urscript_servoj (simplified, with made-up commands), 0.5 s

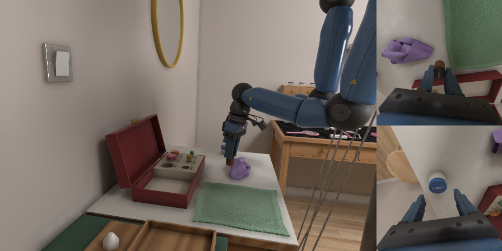R joints 27 -5 98 10 -73 -29, 449 -363 82, 37 0 -93, 0 100 0, 70. L joints -37 5 94 -2 -92 16, 415 -32 114, 12 -5 -99, 36 93 0, 28. Torso joints 794. Base. Camera 388 845 404, 21 -96 -21, -98 -22 3
right: servoj([0.4743, -0.0947, 1.7058, 0.1786, -1.2705, -0.5002])
right: rq_move(65)
left: servoj([-0.6522, 0.0863, 1.6471, -0.0330, -1.6020, 0.2790])
left: rq_move(179)
set_torso([0.794])
set_base([0.000, 0.000, 0.0000])

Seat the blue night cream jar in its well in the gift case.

right: servoj([0.4742, -0.0936, 1.7040, 0.1786, -1.2703, -0.5002])
left: servoj([-0.5050, 0.3866, 1.2370, -0.0559, -1.4971, 0.4028])
left: rq_move(189)
set_base([0.000, 0.000, 0.0004])
